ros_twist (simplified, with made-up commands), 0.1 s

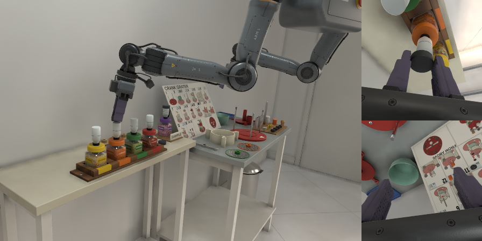R 545 -85 1051, 28 0 -96, 0 100 0, 94. L 242 662 992, 4 20 -98, -98 19 0, 34. Base. Camera -638 964 1220, 82 -52 -24, -52 -85 7

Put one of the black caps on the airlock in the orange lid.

right_twist: {linear: {x: 0.000, y: 0.000, z: 0.000}, angular: {x: 0.00, y: 0.00, z: 0.00}}
right_gripper: {position: 0.094}
left_twist: {linear: {x: -0.002, y: 0.004, z: -0.005}, angular: {x: 0.00, y: 0.00, z: 0.00}}
left_gripper: {position: 0.001}
cmd_vel: {linear: {x: 0.000, y: 0.000}, angular: {z: 0.00}}
